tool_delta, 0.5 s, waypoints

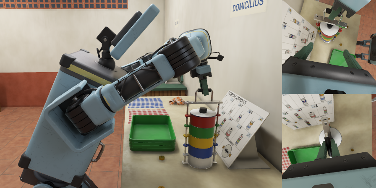R 277 235 935, 24 97 1, 6 0 -100, 15. L 255 208 1075, 4 85 -53, -100 0 -7, 100. Base. Camera 580, 0 25 97, 100 0 0

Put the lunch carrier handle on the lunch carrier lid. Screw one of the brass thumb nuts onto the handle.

R498500507501499501485 L500500500 B500500500
